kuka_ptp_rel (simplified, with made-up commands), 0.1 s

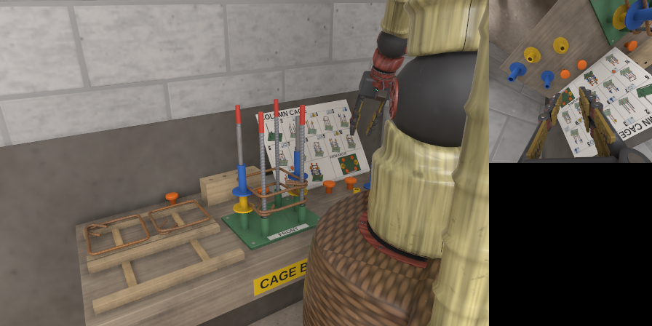R joints 68 5 43 92 34 23 -34, 312 -550 235, 33 -25 -91, 87 46 19, 38. Torso joints 223. Base. Camera -25 481 518, 58 -74 -35, -80 -60 -5

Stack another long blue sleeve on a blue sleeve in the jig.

PTP_REL {A1 2.01, A2 0.48, A3 5.43, A4 -5.89, A5 6.13, A6 1.12, A7 -12.76}
